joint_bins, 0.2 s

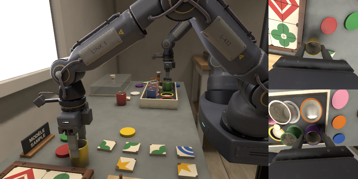R joints 36 11 2 116 -25 44 -19, 321 -420 80, 0 0 -100, 3 -100 0, 66. L joints 6 45 -7 73 -18 59 5, 569 314 58, 0 0 -100, 11 -99 0, 54. Torso joints 457. Base. Camera 320 740 366, 18 -94 -29, -98 -18 -3

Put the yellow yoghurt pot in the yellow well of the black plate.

127 122 129 125 131 137 126 154 125 122 128 128 128 135 129 116 128 128 128 128
